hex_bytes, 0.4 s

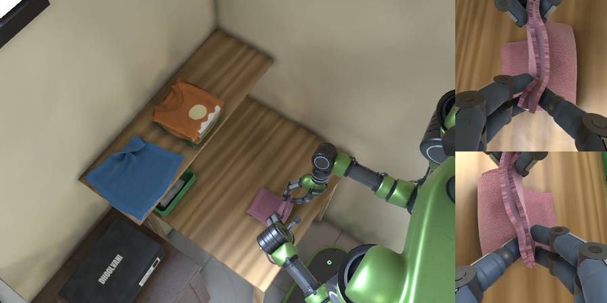R 157 1593 589, -69 70 -16, -67 -56 48, 2, tips 0 -13 147, 12 7 147, -12 6 148. L 111 1595 507, -8 70 71, 67 56 -48, 0, tips 0 10 147, 12 -7 148, -12 -7 148. Base. Camera 2493, -4 90 44, 100 4 0

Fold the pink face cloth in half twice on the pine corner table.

75289B93389A7FA85DFFF80080080080080080080080080073F77491A75B7F67A5FFF800800800800800800800800800800800800
